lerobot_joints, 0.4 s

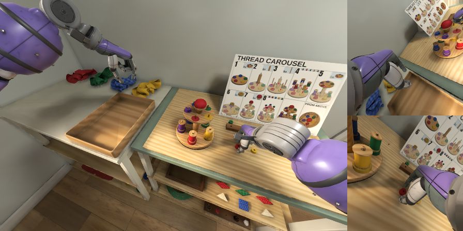R joints 85 46 -63 119 -146 84 -116, 525 -136 25, 0 0 -100, 100 0 0, 19, tips 15 23 124, 16 70 126, 6 43 75, -10 40 66. L joints 108 72 -51 96 94 -79 -8, 535 344 231, 0 -1 -100, -86 51 0, 18, tips 15 -24 124, 15 -70 125, 6 -43 74, -10 -40 66. Torso joints 331. Base. Head 20 43. Camera 190 28 436, 69 24 -68, 33 -94 0
{"right_j1.pos": 85.4, "right_j2.pos": 46.0, "right_j3.pos": -63.5, "right_j4.pos": 119.3, "right_j5.pos": -146.4, "right_j6.pos": 83.9, "right_j7.pos": -116.1, "right_grip.pos": 20, "right_thumb_x.pos": 15.2, "right_thumb_y.pos": 23.0, "right_thumb_z.pos": 124.4, "right_index_x.pos": 15.5, "right_index_y.pos": 70.5, "right_index_z.pos": 125.6, "right_middle_x.pos": 6.0, "right_middle_y.pos": 43.3, "right_middle_z.pos": 74.5, "right_ring_x.pos": -9.7, "right_ring_y.pos": 40.2, "right_ring_z.pos": 66.2, "left_j1.pos": 108.4, "left_j2.pos": 72.2, "left_j3.pos": -51.1, "left_j4.pos": 96.1, "left_j5.pos": 93.7, "left_j6.pos": -78.5, "left_j7.pos": -7.7, "left_grip.pos": 18, "left_thumb_x.pos": 14.9, "left_thumb_y.pos": -24.1, "left_thumb_z.pos": 124.4, "left_index_x.pos": 15.5, "left_index_y.pos": -70.0, "left_index_z.pos": 125.1, "left_middle_x.pos": 6.0, "left_middle_y.pos": -43.4, "left_middle_z.pos": 73.9, "left_ring_x.pos": -9.8, "left_ring_y.pos": -40.3, "left_ring_z.pos": 65.7, "t1.pos": 330.7, "forward.pos": 0.0, "left.pos": 0.0, "turn_left.pos": 0.0, "pan.pos": 19.6, "tilt.pos": 43.2}

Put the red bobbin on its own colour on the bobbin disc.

{"right_j1.pos": 85.3, "right_j2.pos": 46.0, "right_j3.pos": -63.4, "right_j4.pos": 119.3, "right_j5.pos": -146.4, "right_j6.pos": 83.9, "right_j7.pos": -116.1, "right_grip.pos": 8, "right_thumb_x.pos": 15.3, "right_thumb_y.pos": 30.5, "right_thumb_z.pos": 124.4, "right_index_x.pos": 15.6, "right_index_y.pos": 62.1, "right_index_z.pos": 125.7, "right_middle_x.pos": 5.9, "right_middle_y.pos": 43.8, "right_middle_z.pos": 74.3, "right_ring_x.pos": -9.8, "right_ring_y.pos": 40.6, "right_ring_z.pos": 66.1, "left_j1.pos": 108.4, "left_j2.pos": 72.2, "left_j3.pos": -51.1, "left_j4.pos": 96.1, "left_j5.pos": 93.7, "left_j6.pos": -78.5, "left_j7.pos": -7.7, "left_grip.pos": 18, "left_thumb_x.pos": 15.1, "left_thumb_y.pos": -24.4, "left_thumb_z.pos": 124.4, "left_index_x.pos": 15.3, "left_index_y.pos": -69.7, "left_index_z.pos": 125.0, "left_middle_x.pos": 5.8, "left_middle_y.pos": -42.9, "left_middle_z.pos": 73.2, "left_ring_x.pos": -9.7, "left_ring_y.pos": -40.4, "left_ring_z.pos": 65.4, "t1.pos": 330.7, "forward.pos": 0.0, "left.pos": -0.2, "turn_left.pos": 0.0, "pan.pos": 19.5, "tilt.pos": 43.2}
